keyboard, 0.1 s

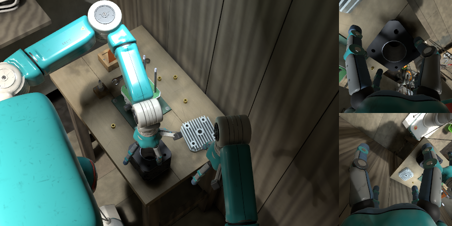R 170 1081 463, 0 100 0, -45 0 89, 126, tips 0 -73 123, 72 0 123, 0 72 123, -72 0 123. L -18 1270 612, 0 100 -1, 60 -1 -80, 100, tips 0 57 126, 84 0 118, 0 -56 126, -84 0 118. Base. Camera 1399, 3 86 50, 100 -4 0

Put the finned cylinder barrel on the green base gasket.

L> z26
